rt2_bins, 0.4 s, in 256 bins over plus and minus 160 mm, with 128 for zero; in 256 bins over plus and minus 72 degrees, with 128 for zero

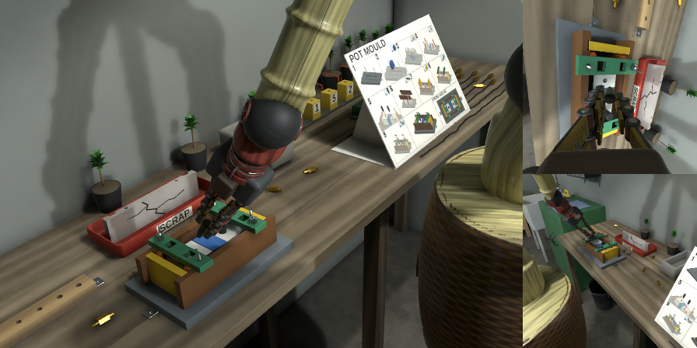R 547 153 143, 54 -21 -82, 81 -16 57, 16. Camera 144 901 693, 32 -81 -49, -94 -33 -7

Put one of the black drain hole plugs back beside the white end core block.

0 141 127 131 133 152 137 254
